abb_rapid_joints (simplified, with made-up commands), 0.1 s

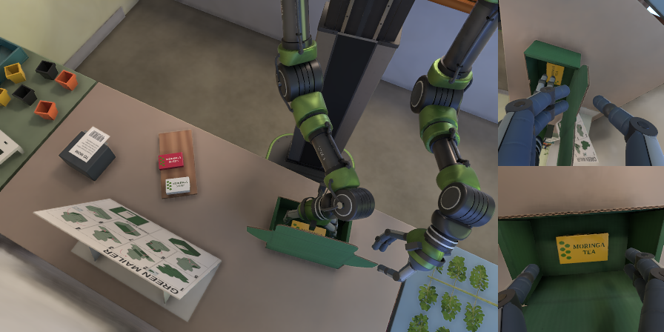R joints -36 20 70 -33 -109 -62, 493 12 960, 0 3 -100, -5 100 3, 117, tips 0 -67 145, 12 67 147, -12 67 147. L joints 7 2 108 18 -66 -164, 558 188 1081, 12 -45 -88, 97 24 0, 32, tips 0 25 146, 12 -24 146, -12 -24 146. Torso joints 826. Base. Camera 820 -75 1936, -42 -13 -90, -30 95 1
T_ROB_R: MoveAbsJ [-35.8,19.6,69.8,-33.1,-109.1,-62.3], v10, fine, tool0;
T_ROB_R: g_MoveTo 117.2;
T_ROB_R: Set_thumb [0.0,-67.4,145.5];
T_ROB_R: Set_index [11.5,66.9,146.5];
T_ROB_R: Set_middle [-11.5,67.0,146.6];
T_ROB_L: MoveAbsJ [7.5,1.9,108.5,18.0,-66.1,-164.0], v10, fine, tool0;
T_ROB_L: g_MoveTo 31.8;
T_ROB_L: Set_thumb [0.0,25.0,145.8];
T_ROB_L: Set_index [11.5,-23.6,146.5];
T_ROB_L: Set_middle [-11.5,-24.1,146.5];
Set_torso [826.4];
Set_base [0.0,0.0,0.0];

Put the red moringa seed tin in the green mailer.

T_ROB_R: MoveAbsJ [-31.6,12.6,83.5,-36.5,-110.6,-73.4], v600, fine, tool0;
T_ROB_R: g_MoveTo 116.5;
T_ROB_R: Set_thumb [0.0,-66.8,145.6];
T_ROB_R: Set_index [11.5,66.8,146.6];
T_ROB_R: Set_middle [-11.5,66.9,146.6];
T_ROB_L: MoveAbsJ [7.4,2.0,108.5,17.9,-66.1,-163.9], v10, fine, tool0;
T_ROB_L: g_MoveTo 31.7;
T_ROB_L: Set_thumb [0.0,25.2,145.9];
T_ROB_L: Set_index [11.5,-24.0,146.5];
T_ROB_L: Set_middle [-11.5,-23.5,146.7];
